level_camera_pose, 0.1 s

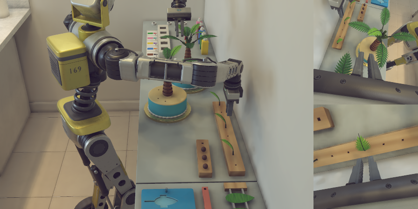R 294 891 1338, 0 100 0, 0 0 100, 14. L 99 672 1661, 2 71 -70, -100 2 -1, 11. Base. Camera 1001, -1 54 84, 100 1 0
R574723584500600500500500600014 L525668665502571430400502499011 B500500500

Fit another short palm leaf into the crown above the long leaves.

R574729585500600500500500600014
